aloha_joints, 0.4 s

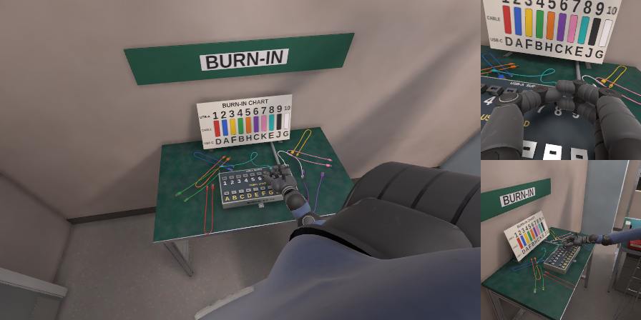R joints -33 23 6 114 18 -22 113, 557 -558 93, 86 -35 -37, -36 -93 5, 0, tips 0 -8 158, 15 1 158, -15 4 157. Torso joints 941. Base. Head -35 50. Camera 114 -52 952, 53 -36 -77, -57 -82 0
[-0.570, 0.403, 0.099, 1.987, 0.322, -0.391, 1.974, 0.00, 0.000, -0.008, 0.158, 0.015, 0.001, 0.158, -0.015, 0.004, 0.157, 0.941, 0.000, 0.000, 0.000, -0.610, 0.874]

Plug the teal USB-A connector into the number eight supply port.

[-0.591, 0.414, 0.112, 2.045, 0.324, -0.432, 1.974, 0.13, 0.000, -0.022, 0.160, 0.015, 0.021, 0.160, -0.015, 0.020, 0.160, 0.941, 0.000, 0.000, 0.000, -0.607, 0.873]
